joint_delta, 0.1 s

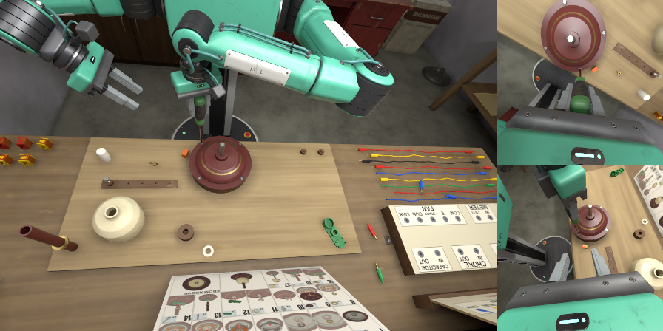R joints 79 76 -63 130 -57 70 -38, 413 -216 260, 0 67 -74, 100 1 1, 44. L joints 96 10 -82 112 100 -96 -55, 401 -63 212, -1 0 -100, 37 -93 -1, 29. Torso joints 575. Base. Camera 848 -26 694, -49 16 -86, 6 99 15

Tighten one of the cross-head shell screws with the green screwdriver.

R500500500500500500500500 L484500513506483488265471 B500500500
